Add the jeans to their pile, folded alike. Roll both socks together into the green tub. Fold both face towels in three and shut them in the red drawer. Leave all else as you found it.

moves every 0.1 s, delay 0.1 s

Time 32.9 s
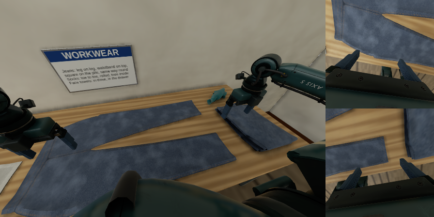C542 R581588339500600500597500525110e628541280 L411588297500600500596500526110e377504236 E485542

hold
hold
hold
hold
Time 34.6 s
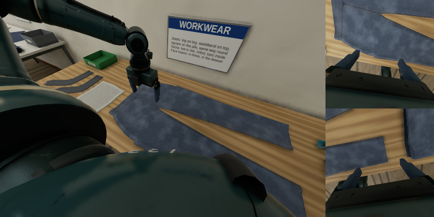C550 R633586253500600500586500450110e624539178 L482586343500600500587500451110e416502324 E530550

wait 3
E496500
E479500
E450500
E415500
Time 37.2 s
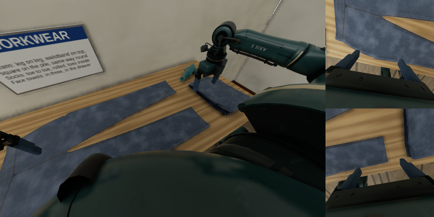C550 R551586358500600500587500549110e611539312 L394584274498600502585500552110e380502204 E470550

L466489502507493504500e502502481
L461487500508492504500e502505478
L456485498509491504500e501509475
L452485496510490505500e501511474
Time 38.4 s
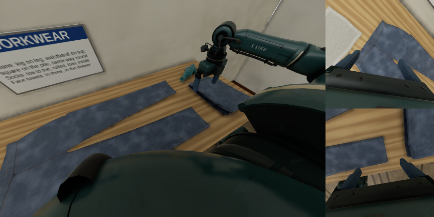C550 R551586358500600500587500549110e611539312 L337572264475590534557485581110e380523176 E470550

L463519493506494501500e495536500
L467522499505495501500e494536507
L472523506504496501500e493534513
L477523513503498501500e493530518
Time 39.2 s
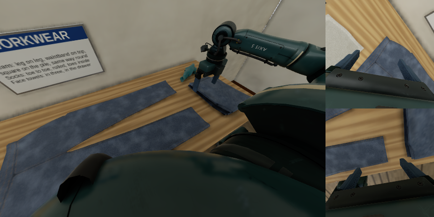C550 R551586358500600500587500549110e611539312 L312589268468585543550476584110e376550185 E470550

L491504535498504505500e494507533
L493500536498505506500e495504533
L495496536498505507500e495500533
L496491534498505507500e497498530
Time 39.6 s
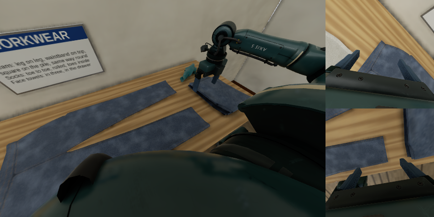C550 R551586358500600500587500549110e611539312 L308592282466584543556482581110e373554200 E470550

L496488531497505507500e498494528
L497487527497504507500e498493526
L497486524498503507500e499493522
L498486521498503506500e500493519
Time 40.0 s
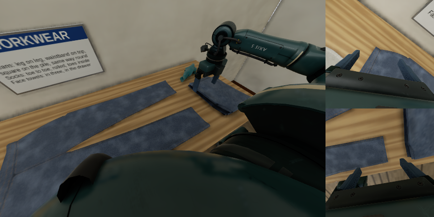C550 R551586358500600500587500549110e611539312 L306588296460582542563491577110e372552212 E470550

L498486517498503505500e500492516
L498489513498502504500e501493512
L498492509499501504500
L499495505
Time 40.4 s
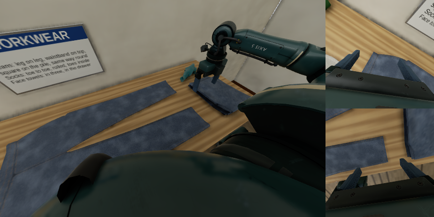C550 R551586358500600500587500549110e611539312 L305582303456580541566499575110e372549220 E470550

hold
hold
hold
hold
R497500501500501501500
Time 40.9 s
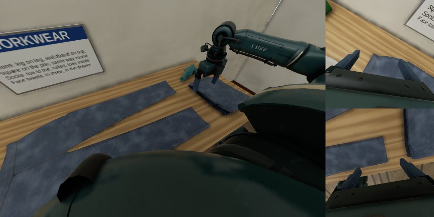C550 R551586358500600500587500549110e611539312 L305581305454579541567500574110e372548221 E470550

R493500502499504504500
R488500503498507507500
R482499504498510509500
R476497506497514511500
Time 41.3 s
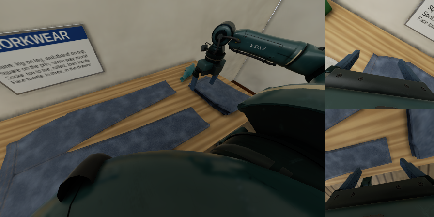C550 R547586359493600499590507543110e610539313 L305581305454579541567500574110e372548221 E470550

R471496507495517514500
R467493509493520517500
R463490512492524519500
R459485515489527521500
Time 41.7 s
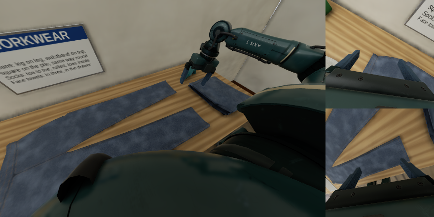C550 R532583363467594495594533510110e607540317 L305581305454579541567500574110e372548221 E470550

R456480518486529524500
R455475522482532526500e491500511
R455470527479534527500e491499511
R457463532475536528500e488500512
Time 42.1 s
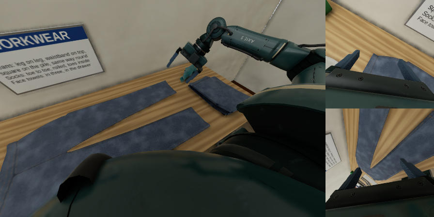C550 R515575370438578495574557465110e604541320 L305581305454579541567500574110e372548221 E470550

R460458538471537530500e487501513
R465454544467536532500e486501513
R472451549463536534500e486501512
R479448555460535536500e485501512
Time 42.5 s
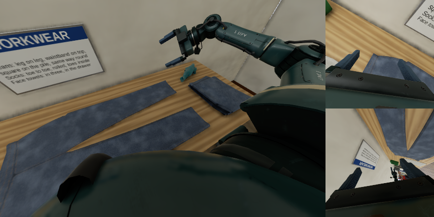C550 R498554390409539512506542409110e597541327 L305581305454579541567500575110e372548221 E470550

R487447560458534539500e483499514
R495449565456533543500e482500513
R504453568454531546500
R513460568453530550500
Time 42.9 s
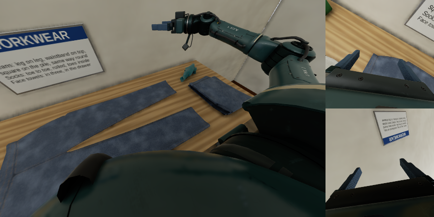C550 R494535414408505540460477411110e591540331 L305581305454579541567500575110e372548221 E470550

R519472564454527550500
R521485558456525550500
R520498549459523547500
R518512540460522544500
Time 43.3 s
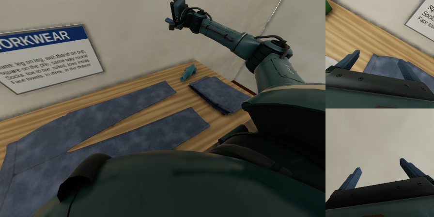C550 R502525440436486576480408467110e581541337 L305581305454579541567500575110e372548221 E470550

R515524531462521541500
R511535522463520539500
R508546514462519537500
R504551506464518534500
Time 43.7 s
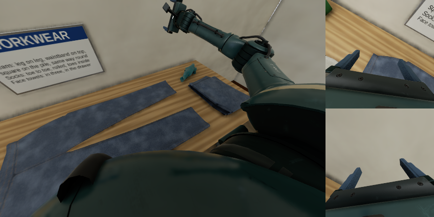C550 R507537452466507594537410520110e572543340 L305581305454579541567500575110e372548221 E470550

R501553498465518531500e481505506
R498554492466518528500e483503504
R496550487469517525500e484504504
R495547483471516521500e486506502
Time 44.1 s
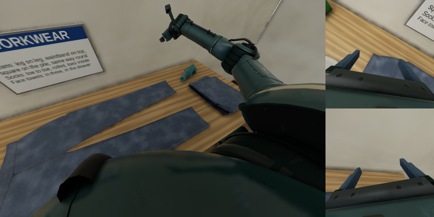C550 R507559451479543588578454541110e565545342 L305581305454579541567500575110e372548221 E470550

R494542482474515518500e487504502
R494535482478513515500
R494527484482510511500
R495520486486508508500
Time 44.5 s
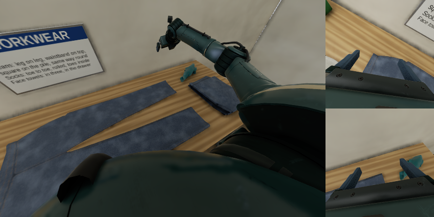C550 R505576443482567572594490533110e559547343 L305581305454579541567500574110e372548221 E470550

R496513490491505505500
R499507495495503503500
hold
R500500500
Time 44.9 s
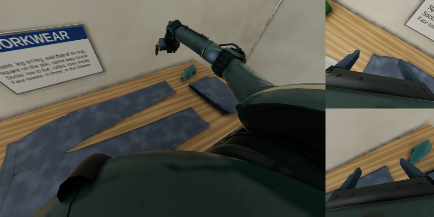C550 R504581440482574564596500527110e557549343 L305581305454579541567500574110e372548221 E470550

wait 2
R500501500 L500501500
R500504500e501502500 L500504500e500503500
R500509500e501507500 L500509500e500508500
R500514501e500514500 L500514500e500514500
R500519500e500520500 L500519500e500519500
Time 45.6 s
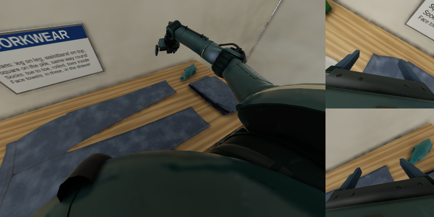C550 R503581440482574564596500527110e557548343 L305581305454579541567500574110e372548221 E470550

R500524500e500523500 L500524500e500522500
R500526500e500523500 L500527500e500523500
R500524500e500522500 L500524500e500522500
R500522500e500521500 L500522500e500522500
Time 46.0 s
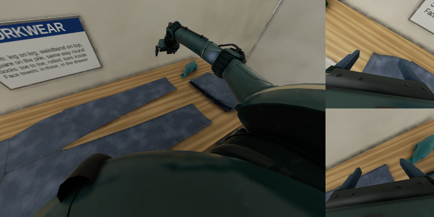C550 R504583440482574564596500527110e557550343 L305583305454579541567500575110e372550220 E470550

R500521500e500521500 L500521500e500521500
R500520500e500521500 L500520500e500521500
R500520500e500521500 L500520500e500521500
R500521500e500521500 L500521500e500521500
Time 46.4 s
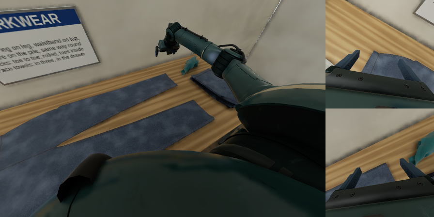C550 R503583440482574564596500527110e557550343 L305583305454579541567500574110e372550220 E470550

R500520500e500520500 L500520500e500520500
R500521500e500521500 L500520500e500520500
R500521500e500521500 L500521500e500521500
R500521500e500521500 L500521500e500521500
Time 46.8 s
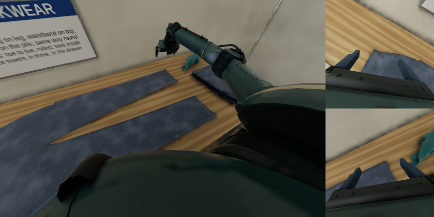C550 R503583440482574564596500527110e557549343 L305583305454579541567500574110e372549220 E470550

R500520500e500520500 L500520500e500521500
R500519500e500520500 L500519500e500520500
R500521500e500521500 L500521500e500521500
R500521500e500521500 L500521500e500521500
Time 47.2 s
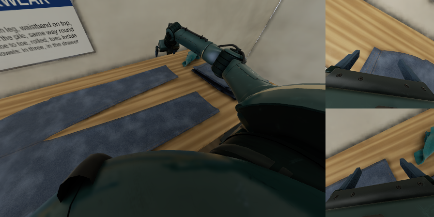C550 R503583440482574564596500527110e557549343 L305583305454579541567500574110e372549220 E470550

R500520500e500520500 L500521500e500521500
R500518500e500519500 L500518500e500520500
R500515500e500519500 L500515500e500519500
R501510500e500513500 L500509500e500513500
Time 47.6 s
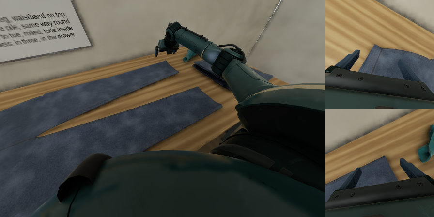C550 R503582440482574564596500527110e557550343 L305582305454579541567500574110e372550221 E470550

L500504500
hold
hold
hold
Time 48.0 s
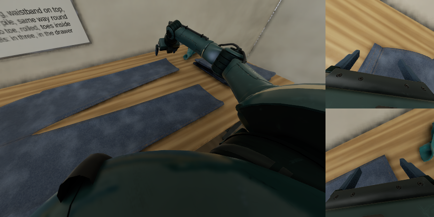C550 R504581440482574564596500527110e557549343 L305581305454579541567500574110e372549221 E470550

hold
R497508505500500500483 L497507507500500500483
R493514509500500500467 L494514513500500500467
R491518511 L493518517
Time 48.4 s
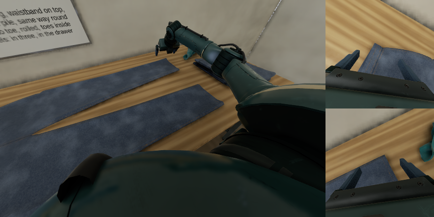C550 R503584441482574564596500527102e554550344 L304583307454579541567500575105e373549225 E470550

R492516510500500500462 L493517516500500500460
R493516510 L493516516
R493516510 L493516515
R495515508 L495515510
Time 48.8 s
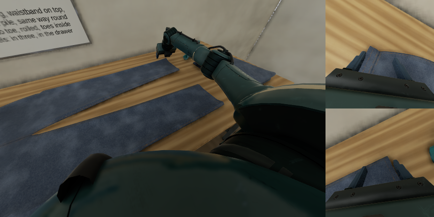C550 R500590445481575564596500527070e546550344 L301590312454579541567500574074e375551233 E470550

R497512504 L498513505
R499511502 L499512502
R499511502 L499511503
R499508502
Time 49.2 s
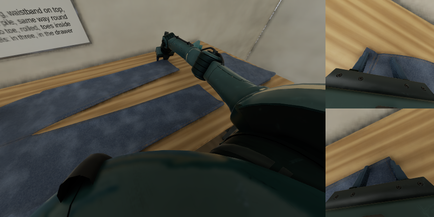C550 R498595447482574564596500527059e539551343 L300596316454579541567500574061e377552239 E470550

L500502501
L500502500500500500497
L500502500500500500496
hold
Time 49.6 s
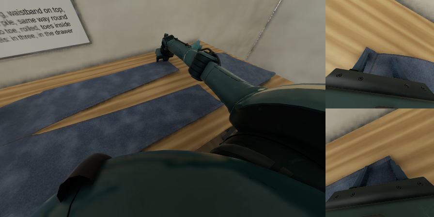C550 R498597448482574564596500527059e536551343 L300597316454579541567500574057e378552240 E470550

L500502500500500500503
hold
hold
hold
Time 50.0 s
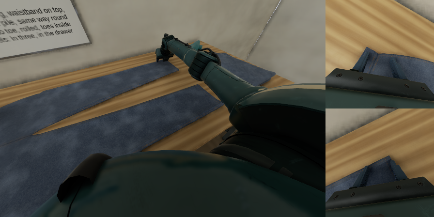C550 R498597448482574564596500527059e536551343 L300597316454579541567501574060e378552240 E470550

R500502500 L500503500
R500504500
R500504500 L499504500
hold
hold
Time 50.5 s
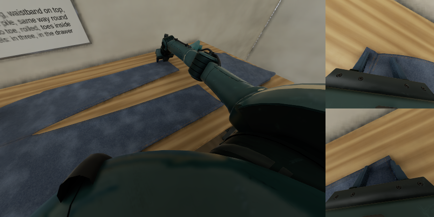C550 R498598448481574564596500527059e536551343 L300597316454578541567501574060e378552240 E470550

R500504500500500499490 L500504500500500499490
R500504500500500499490
R500504500500500500490
L500504501500500499503
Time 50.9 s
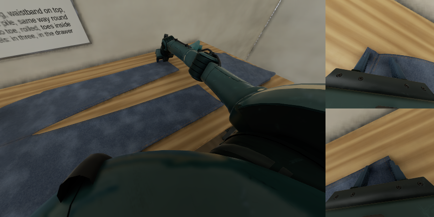C550 R498598448481574565596500528051e537552343 L300597316454578541567500574051e378552240 E470550

R501504501499500499503
R501504500499500499500
hold
hold
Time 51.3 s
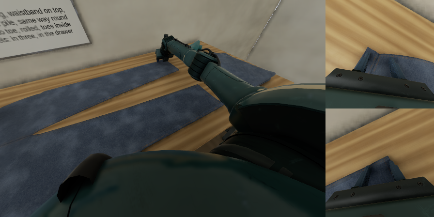C550 R498598448481574565596500528053e537552343 L300597316454579541567500575054e378552241 E470550

R500504500499500499490 L500504501500500499490
R500504500499500499490 L500504501500500499490
R500504500500500500495
R501504500500500500503 L501503501500501500503
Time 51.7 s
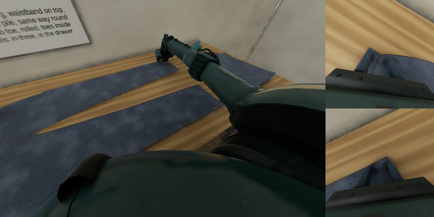C550 R498598448481574565596500528043e536551343 L299597316454579541567500575044e378552241 E470550

R501504500
L500504501500500499500
hold
hold
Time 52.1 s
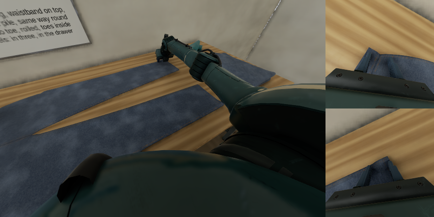C550 R498598448481573565596500528047e537552343 L300597316454578541567500574047e378552241 E470550

R501504500499500499490 L500504500500500500490
R501504500499500499490 L500504500500500500490
L500504500500500499490
R500504500499501500503
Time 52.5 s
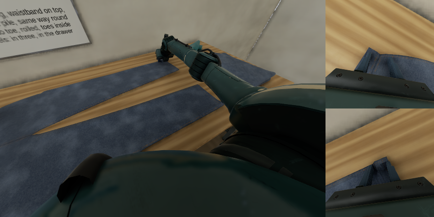C550 R498598448481574565596500528037e537552343 L300597316453578541567501574047e378553240 E470550

hold
hold
hold
R500504500500500499490 L501504501500500499494
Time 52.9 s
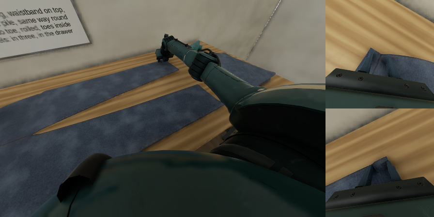C550 R498598448481574565596500527040e536552343 L299597316454578541567500574038e378552240 E470550

R500504500500500499490
hold
R501504500499500500503
R501504500499500500494 L500504501500500499492
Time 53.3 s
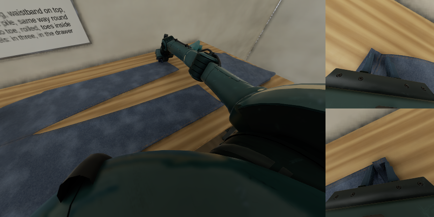C550 R498598448481574565596500528033e537552343 L299597316454578541567500575032e378552240 E470550

R501504500499500499490
hold
L501504502
hold
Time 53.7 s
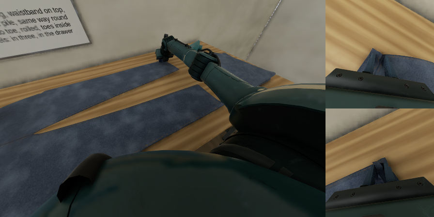C550 R498598448481574565596500528024e536552343 L299597316454579541567500575025e378552241 E470550

R501504500499500500494 L501504502500501500493
hold
hold
hold
R501504500500500499492 L500504500500500499492
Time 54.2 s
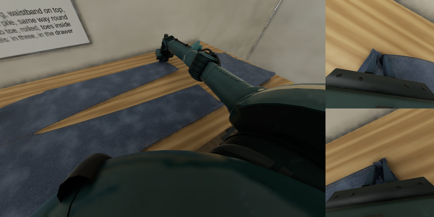C550 R498598448481574565596500528018e536551343 L299597316454578542567500574019e378553240 E470550

hold
hold
hold
hold
hold
